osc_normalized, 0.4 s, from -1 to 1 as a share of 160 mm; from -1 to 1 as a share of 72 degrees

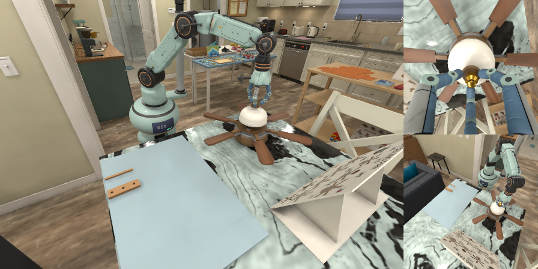R 499 325 212, 0 1 -100, -52 86 1, 34, tips 0 -25 146, 22 13 147, -22 12 147. Base. Camera 1037 -311 574, -70 43 -57, 53 85 0

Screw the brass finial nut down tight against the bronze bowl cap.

[0.000, 0.000, 0.000, -0.003, -0.005, 0.658, 0.52, 0.000, 0.000, 0.000, 0.000, 0.000, 0.000, 0.000, 0.000, 0.000, 0.000, 0.000, 0.000]
